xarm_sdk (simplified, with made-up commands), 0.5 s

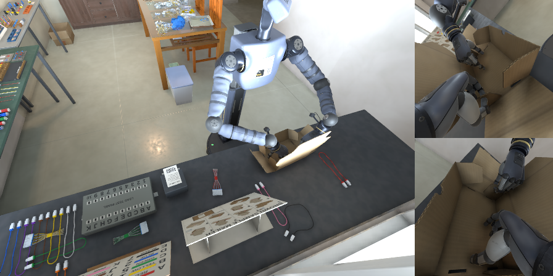R 492 -55 16, 1 1 -100, 35 94 1, 54, tips 16 -3 124, 15 88 125, 6 44 72, -9 40 64, -21 40 58. L 525 115 47, 18 -1 -98, 3 100 0, 0, tips 18 -37 105, 20 -50 107, 6 -45 63, -10 -42 56, -22 -42 51. Base. Camera 848 -732 1012, -54 28 -80, 44 90 2
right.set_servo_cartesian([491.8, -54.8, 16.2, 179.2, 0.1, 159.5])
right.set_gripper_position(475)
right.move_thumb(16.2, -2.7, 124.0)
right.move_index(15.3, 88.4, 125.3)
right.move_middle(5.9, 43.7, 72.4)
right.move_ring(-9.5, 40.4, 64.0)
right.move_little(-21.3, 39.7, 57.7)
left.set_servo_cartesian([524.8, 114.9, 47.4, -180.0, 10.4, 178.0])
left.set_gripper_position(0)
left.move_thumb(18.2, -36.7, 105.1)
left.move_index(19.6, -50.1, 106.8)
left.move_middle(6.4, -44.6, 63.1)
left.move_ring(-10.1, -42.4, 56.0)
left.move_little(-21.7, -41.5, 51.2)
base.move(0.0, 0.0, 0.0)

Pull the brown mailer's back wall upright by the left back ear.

right.set_servo_cartesian([490.8, -58.9, -5.0, 180.1, -0.4, 159.6])
right.set_gripper_position(344)
right.move_thumb(15.0, 3.1, 124.9)
right.move_index(14.9, 90.1, 126.1)
right.move_middle(6.0, 43.7, 71.6)
right.move_ring(-9.5, 40.5, 64.2)
right.move_little(-21.1, 39.7, 57.7)
left.set_servo_cartesian([517.0, 117.2, 40.7, -179.8, 10.0, 179.9])
left.move_thumb(19.7, -52.3, 96.8)
left.move_index(22.7, -35.6, 96.6)
left.move_ring(-10.2, -42.6, 55.7)
left.move_little(-21.2, -41.1, 51.6)
